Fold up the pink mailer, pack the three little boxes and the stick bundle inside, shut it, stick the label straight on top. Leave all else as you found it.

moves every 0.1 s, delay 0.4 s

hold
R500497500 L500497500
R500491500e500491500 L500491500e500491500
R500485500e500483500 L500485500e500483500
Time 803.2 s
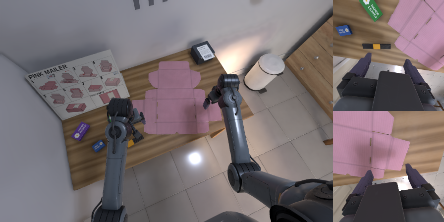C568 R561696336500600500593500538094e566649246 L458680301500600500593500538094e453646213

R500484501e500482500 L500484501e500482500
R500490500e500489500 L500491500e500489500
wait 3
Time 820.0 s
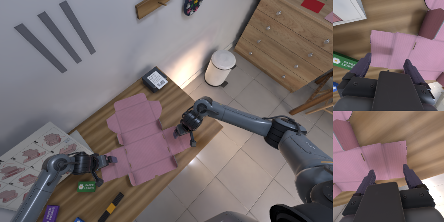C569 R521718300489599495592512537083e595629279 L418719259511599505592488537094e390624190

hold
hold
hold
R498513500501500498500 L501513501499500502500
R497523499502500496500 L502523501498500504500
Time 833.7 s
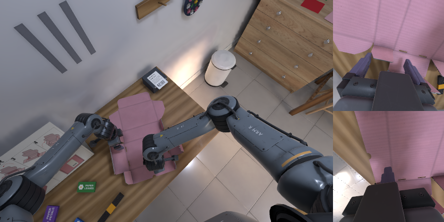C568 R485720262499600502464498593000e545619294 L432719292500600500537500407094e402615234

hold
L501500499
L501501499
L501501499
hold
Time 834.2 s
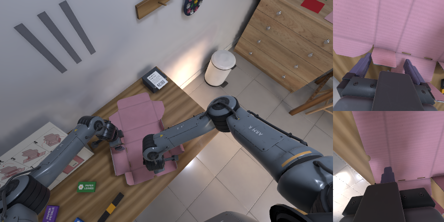C568 R485720261499600502464498593000e545619294 L432722292500600500537500407094e403616234

hold
R483500508498500505540 L499481501e492490502
R467500517495501510540 L501464500e485483500
R462500521495502512540 L509463488500502500500
R465500518495502511540 L520474467499505500500
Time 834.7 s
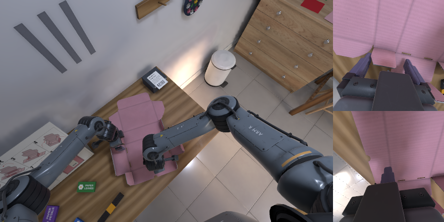C568 R485720262499600502464498593000e545619294 L432722291500600500537500407094e403616233

R471501513496501510540 L524487451499504500500
R473501513497501509540 L521495446
R477501512497501507540 L518499443
R482501509497501506540 L518501442
R488502506498501505540 L520505438e490507472
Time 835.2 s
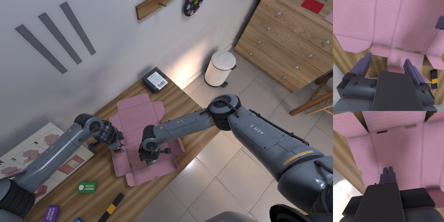C568 R471721269484599495466499594011e545618295 L437708285500600500533500406094e396612230

R493504504 L520509439e493508473
R497507502 L512517459e498509479
R498510500 L503524483e502508488
R500513501 L499528497
R501514501 L499528500
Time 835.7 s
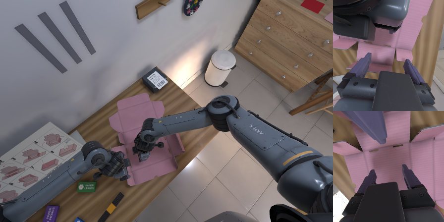C568 R459721275471595490467500595090e544619294 L448708250500600500532500405094e388616211

R501512500e496502496 L499518500
R500509499e496501498
R499507501 L499500501
R500506500
R501505500
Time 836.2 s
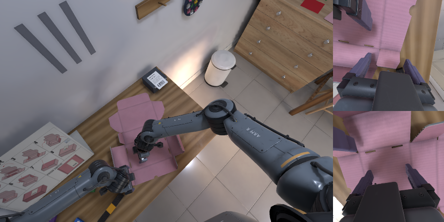C568 R459728275471595490467500595094e542621291 L450722242500600499533500405094e390620208

hold
hold
hold
hold
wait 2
L498499503
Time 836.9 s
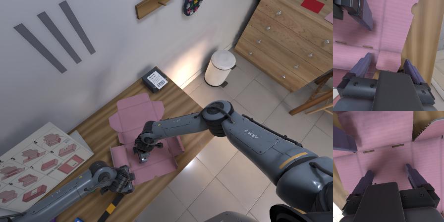C568 R459729275471595490467500595094e541621291 L450722242500600500532500405094e390620207

L497499507
L497498508
L497496507
L497492508
L498488511
L497486516501499500500
L496486521
R501505499 L495487525
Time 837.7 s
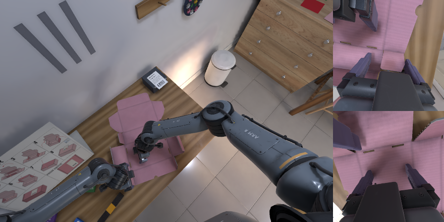C568 R459729275471595490467500595094e541621291 L448720246500600499532499405094e390619209

L494489527
L494494524
L494497524
L493500522
L494502518
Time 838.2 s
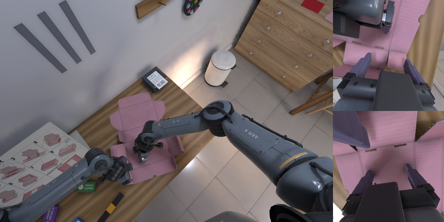C568 R459729276471595490468500595094e541621291 L447714254500600500533500406094e390617213

L496502511
Le501497505
hold
hold
hold
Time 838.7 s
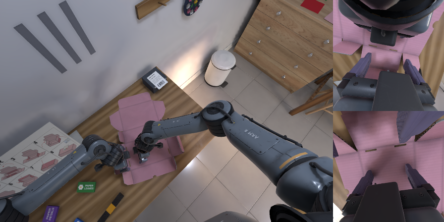C568 R459729276471595490468500595094e541621291 L444713266500600500533500406094e393616220

hold
hold
L499501498
hold
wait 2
L506491483506488496460
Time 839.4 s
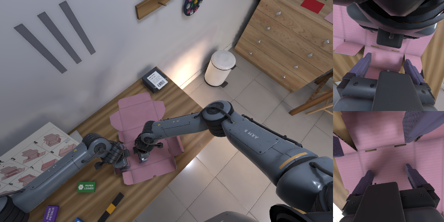C568 R459729276471595490468500595094e541621291 L444713267500600500533500406094e393616221

L512483468512476492460
L511485461514472491460
L511490468514471490461
L509495473513472490500
L507498477513473491500e494496443
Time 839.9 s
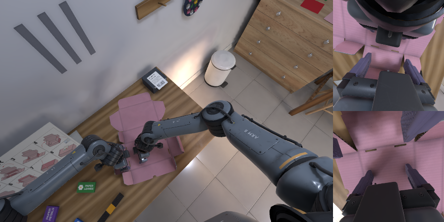C568 R459729276471595490468500595094e541621291 L445711263504600507544504411094e387615209

L505500480513474491500e502501442
L504500481513474491500e509505445
L501501482514473491500e514508454
L499502483515472492500
L497505483516470491500
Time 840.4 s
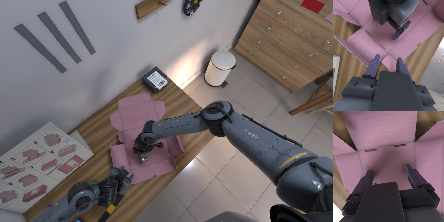C568 R459729276471595490468500595094e541621291 L450707249510594532581511443050e381613184

L496509482517466490500
L494513484515468491500
L495517489512476493500
L495519501508486496500
L497521513503494499500
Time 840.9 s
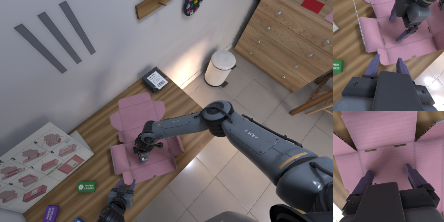C568 R459729276471595490468500595094e541621291 L451708239502581558600502493050e389619162

L500520520501498500480
L504517519
L504511512500500500460
L501505505499500500460
L500501500499500500464
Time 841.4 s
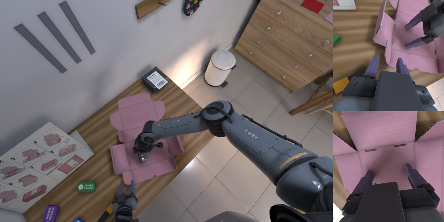C568 R459729276471595490468500595094e541621291 L449717238486570570595489529050e402629158

hold
L500500498
hold
hold
L500500498e505500492
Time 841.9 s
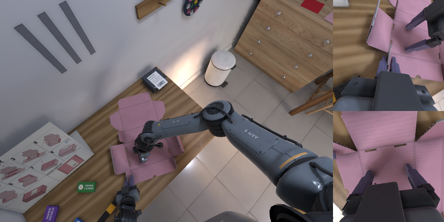C568 R459729276471595490468500595094e541621291 L450722244486570570595489530008e406633161

Le510500484
Le511500483
Le512500483
R501505498500500501500 L500500498498500501500e509500487
R501505498499500502500 L500499499496500501500e504500495
R501505498499500503500 L500498500493500500500
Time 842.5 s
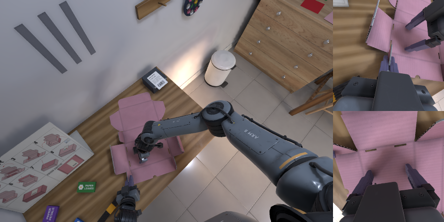C568 R459730276471595490468500595094e541621291 L450722244486570570595489530007e409634156

R501505499499500505500 L499497502490501499500
R501505499498500506500 L499497503486501498500
R501505499498500506500 L499496505482500497500
R501506499499500505500 L499496507481501496500
L498496509482501496500e501504507
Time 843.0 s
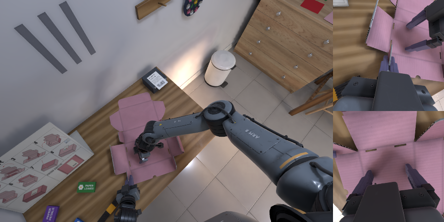C568 R459730276468594489468500595094e542622291 L450722244486574566595491531007e411634153

L498496510483500496500e522514499
R501506498500500500500 L498496511484500496500e548524494
L497497511484500496500e570530500
L497497511484500496500
L496498511484499495500
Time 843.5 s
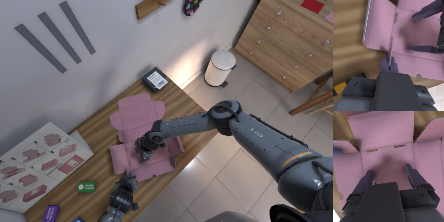C568 R459729276460591487468500595094e548623292 L450720247492594534595497531007e411635157

L495500511483498495500
L496501511482499494500
L497502512480499494500
L497504512478499493500
L498505512479499493500
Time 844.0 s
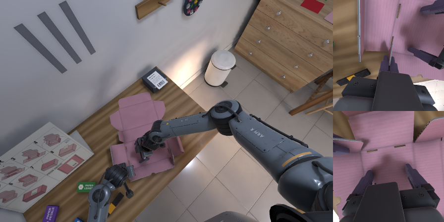C568 R458729276460591487469500595094e548623292 L448719251500600504595499530007e445648163

L498506510480500494500
L499506508483500495500
L499506507486500495500
L500505505491499497500
L500504503495499498500
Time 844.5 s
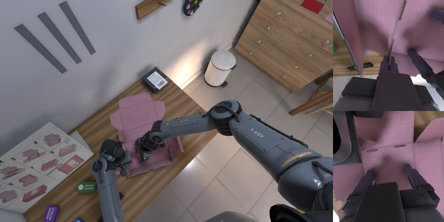C568 R458729276460590487469500595093e548623292 L446719257514591460595500531007e461649200

L501503502498500499500
L501503501
hold
hold
R504489498500499500460
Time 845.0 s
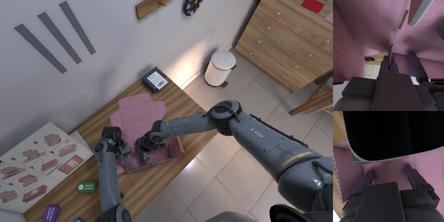C568 R458729276460591487469500595093e548623292 L445721259519579442595500531007e456646212

R506471498501499499460
R506457495502501497460
R507454485503502495500e506482515
R510466469503502495466e501490508
R513483458503501496470e499502498
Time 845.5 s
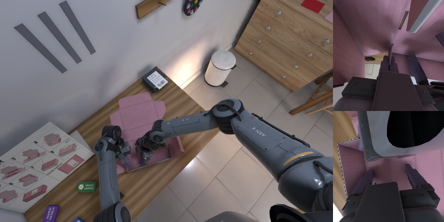C568 R460725275460591486468500595094e549622293 L445720259519578441595500531007e455646213

R512505462e499511492
R507521477500501499500e498513489
R503533491e496514487
R500538498500500500486e495513487
R500535501
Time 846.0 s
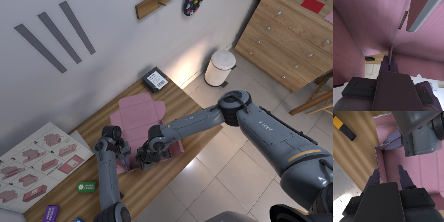C568 R465709261466594492470497595054e553617298 L445721259519578441595500531007e455646213

R500525502500500500470
R500513502
R500504502
hold
L502501500502500500520
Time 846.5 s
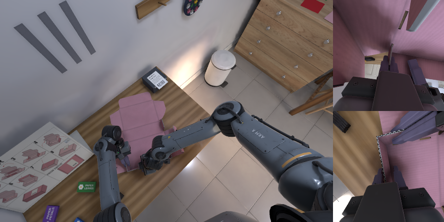C568 R466727258467594493471497596023e551624291 L445720259519578441595500531007e455646213

hold
hold
L501501500
R501503500497501499500
hold
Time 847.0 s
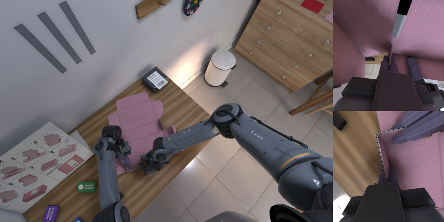C568 R466728258466594494470495595008e550625290 L445721259520578440595500531007e455646213

L501500500502499501500
R501505499 L500497501511499503500
R501507499 L499493501521500506500
R501509499 L498488501529500509500e519509448
R501511499 L496484503534500511523
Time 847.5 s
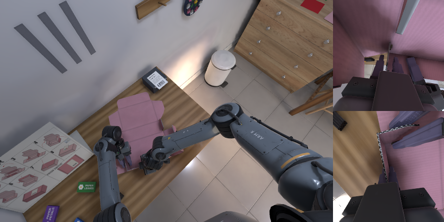C568 R466728258467594493470496595007e550625290 L446721259519579442595500531027e455646212

R501512499 L496481507534504509500
L497481510532510505500
L498482514529518502500
L499484515526524500540
L498489516519527498540e465497487
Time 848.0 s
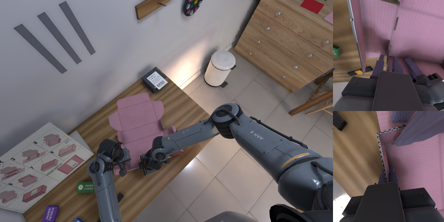C568 R466728258466594493470497595007e550625290 L444714262504600491596498529031e460650183

L497493517511529498530
L495496522505531501500
L493498524502533504500
L490499526500534506500
L489499527498534507500
